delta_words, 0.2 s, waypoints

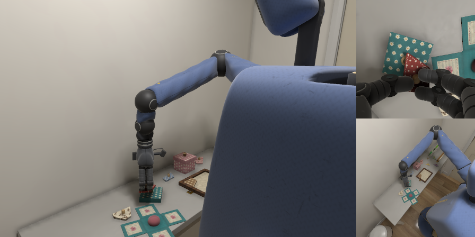R -127 515 892, -1 100 0, 20 1 -98, 3, tips 0 -14 158, 15 13 160, -15 10 159. Base. Camera 578, 0 24 97, 100 -2 0

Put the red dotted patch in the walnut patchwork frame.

R right 100 away 49 cw 40 close 3t500501499i500497499m500500500 B500501500
